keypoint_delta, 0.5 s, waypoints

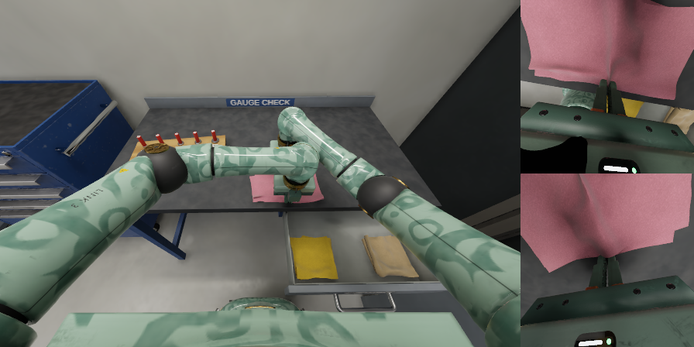R 89 504 418, 0 100 0, -100 0 -1, 5. L 94 505 288, 0 100 9, 100 0 -1, 4. Base. Head 0 52. Camera 1343, 0 79 62, 100 0 0

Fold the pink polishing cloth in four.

R499477500495499502504499502 L499477501496500501505500500
